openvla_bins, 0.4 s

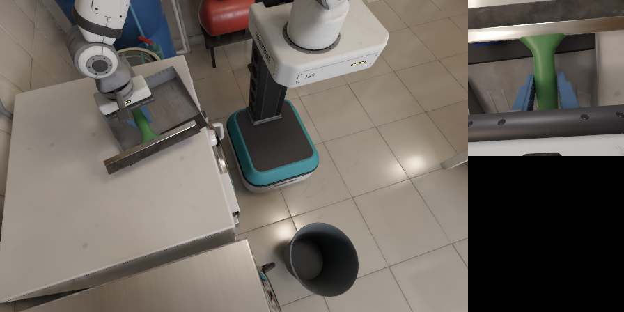R -244 -93 616, 2 40 92, -87 45 -18, 29. Camera 1436, -2 -41 -91

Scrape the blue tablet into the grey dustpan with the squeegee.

132 134 124 128 128 128 0
